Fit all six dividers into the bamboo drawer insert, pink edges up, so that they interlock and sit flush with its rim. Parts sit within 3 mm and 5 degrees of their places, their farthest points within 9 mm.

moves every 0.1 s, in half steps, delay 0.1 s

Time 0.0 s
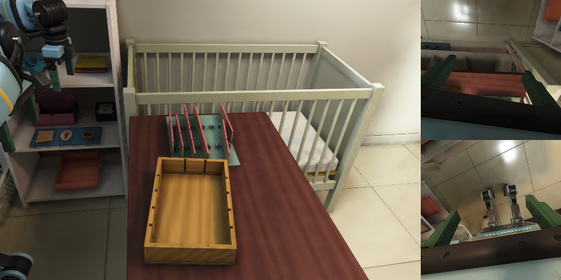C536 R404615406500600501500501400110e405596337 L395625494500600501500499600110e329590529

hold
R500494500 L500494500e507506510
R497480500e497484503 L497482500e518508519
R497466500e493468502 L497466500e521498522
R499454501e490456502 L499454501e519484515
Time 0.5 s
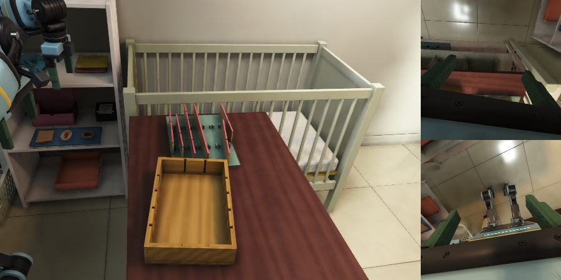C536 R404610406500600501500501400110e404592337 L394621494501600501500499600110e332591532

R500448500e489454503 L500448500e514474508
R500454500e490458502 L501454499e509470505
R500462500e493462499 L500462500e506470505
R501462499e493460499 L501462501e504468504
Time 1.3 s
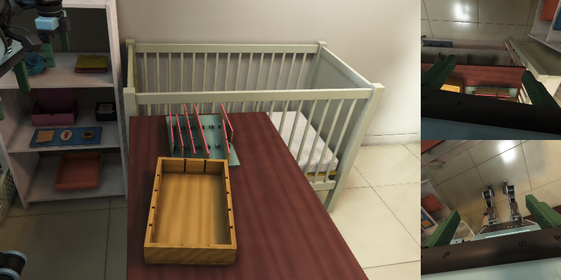C536 R404594406500600501500501400110e401577337 L394605494500600501500499600110e336579534

hold
R500498500 L500498500
hold
B500500499
B500503494
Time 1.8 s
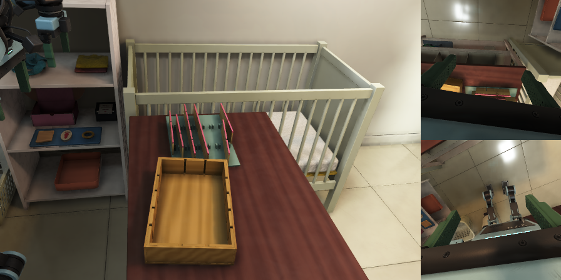C536 R404595405500600501500501400110e401576337 L395605494500600501500499600110e336579535

B501508485
B501513473
B502517463
B502522454
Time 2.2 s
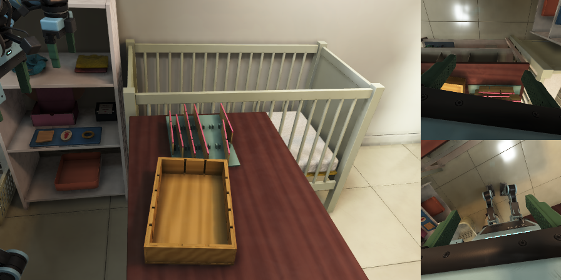C536 R405595404500600501494501400110e398576336 L400605492500600501506499600110e342579536

B503526446
B504529438
B504531432
B505534427
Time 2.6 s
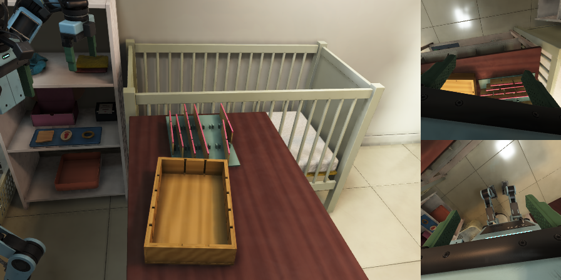C536 R406595400500600501477501403110e389576334 L417605488501600501523499597110e365579541

B505536424
B505537423
B505536422
B505536423
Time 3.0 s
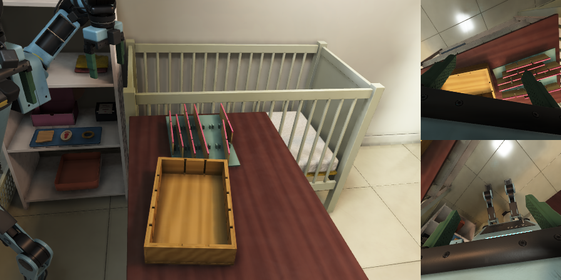C536 R406595394500600501455501411110e375576334 L437605477501600501545499589110e399579540

B505534426
B505532430
B504530435
B503527442
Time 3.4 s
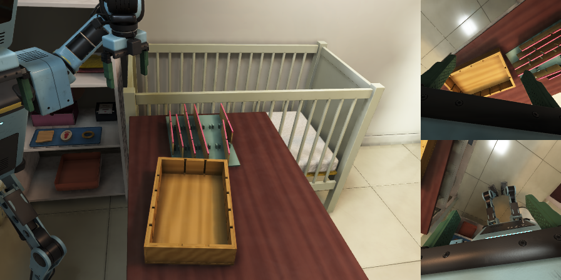C536 R405595388501600501436501423110e361576336 L454605462501600501564499577110e431579532

B503524451
B502520459
B501515469
B501509479
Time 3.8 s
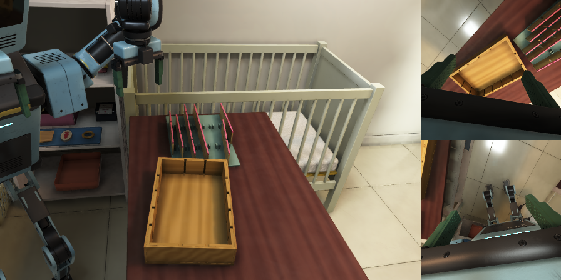C536 R404595385501600501426501433110e352576340 L463605451501600500574499567110e452579523

B501505489
hold
hold
hold
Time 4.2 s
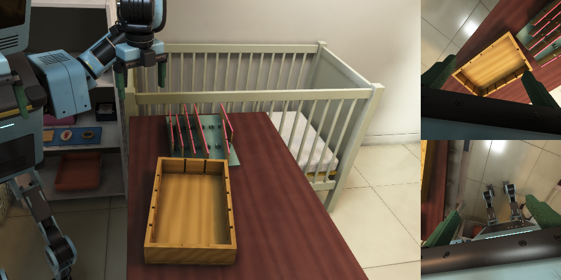C536 R404595384501600501424501435110e350576341 L465605448501600500576499565110e457579520

hold
hold
L501500501500498500460
L502504504500492500460
L505506510500484500460e492500512
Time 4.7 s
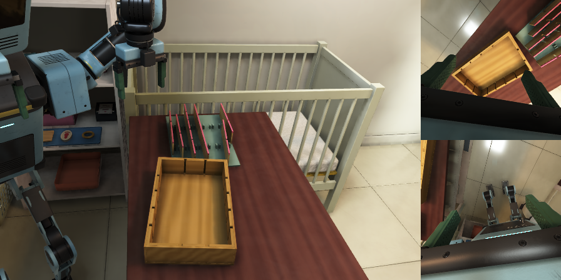C536 R404595384501600501424501435110e350576342 L465605449501600500575499566100e457580520

L508512518500474500460e479494519
L511516524500464500460e470490527
L514522529500460500460e466492531
L515526536500460500472e464494532
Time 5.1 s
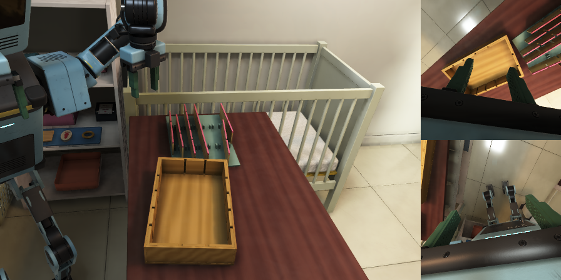C536 R404595384501600501424501435110e350576341 L466608452501600500562499579050e453579524

L517532538500462500500e467502532
L517534538500462500500e478514532
L517536538500462500500
L517536538501460499500
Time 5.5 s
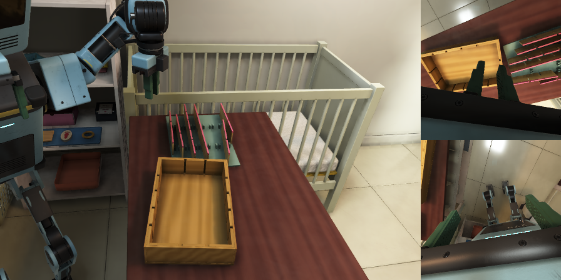C536 R404595384501600501424501435110e350576341 L470615460500600500536500593022e447580531

L517536538503460500500
L517534538501462501500
L517536538500462500500
L517536538501462499500e468502522
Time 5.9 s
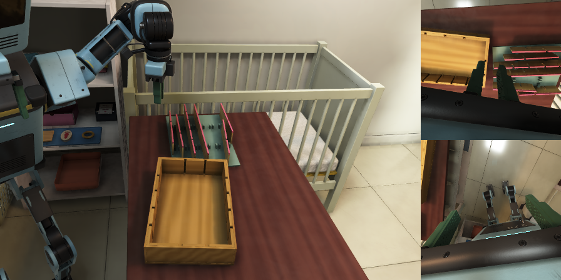C536 R404595384501600501424501435110e350576341 L474622468500600501507499600022e444585537

L517536538501462499500e467494518
L517534538501460499500
L517534538500460500500
L518536539500462500500
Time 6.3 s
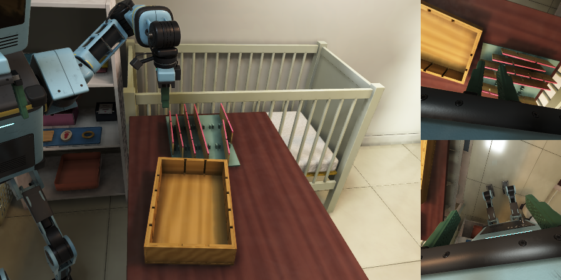C536 R404595384501600501424501435110e350576341 L478631478500600501473499596022e436585542

L518536539500462500500
L517534538501460499500e482504511
L517534538501460499500e486508509
L518536536500462500500
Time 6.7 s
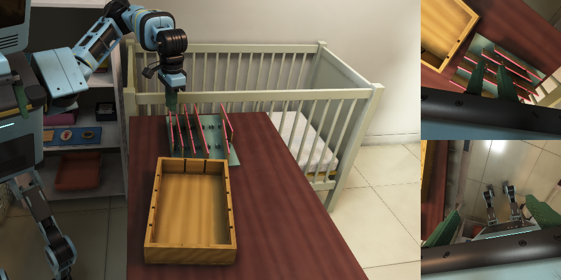C536 R404595384501600501424501435110e350576341 L481638485500600501449499586022e433585544

L517536538500462500500
L517536538501462499500
L517536538501462499500
L517536538500462500500
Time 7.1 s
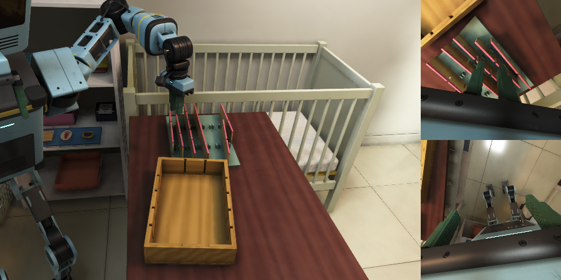C536 R404595384501600501424501435110e350576342 L485647494500600501424500565022e429585546

L518534539500460500500
L517534538501460499500
L517536538503462500500
L517536538501462501500
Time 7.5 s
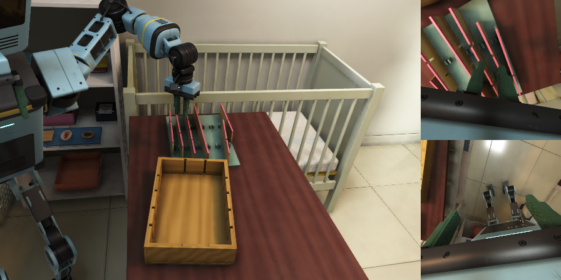C536 R404595384501600501424501435110e350576342 L489654502500600501410500543022e428584546

L517536538500462500500
L517536538501462499500
L517536535501460499500
L515536531501462499500
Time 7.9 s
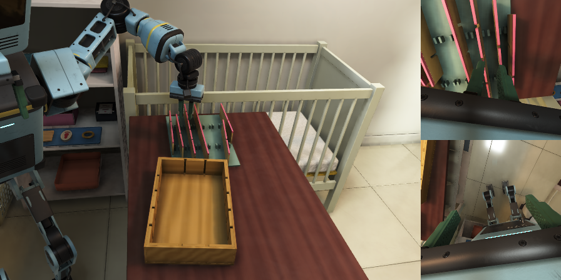C536 R404595384501600501424501435110e350576342 L493662510499600501401499515022e429584545

L512530525501466499500
L506524520500470500500
L505516513500480500500e503508503
L503510506500490500500
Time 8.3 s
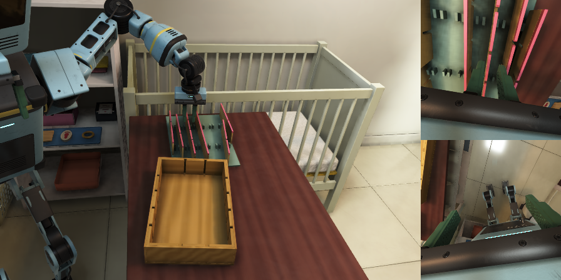C536 R404595384501600501424501435110e350576342 L495669516499600502401499487022e431585545

hold
hold
hold
hold
L500514503501500499500
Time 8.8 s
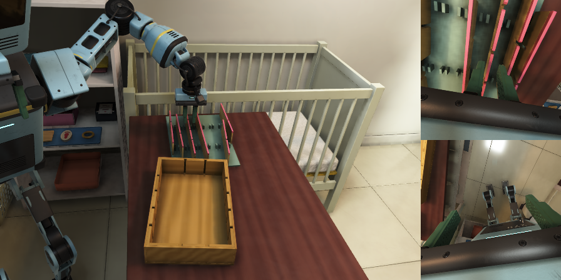C536 R404595384501600501424501435110e350576342 L496670516499600501401500484022e431586545

L500530503
L500542503
L501544501
L499536501
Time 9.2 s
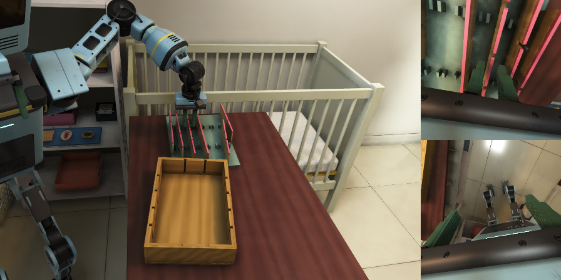C536 R404595384501600501424501435110e350576342 L496677517500600502401500484022e434587544

L500522500
L500510500
hold
hold
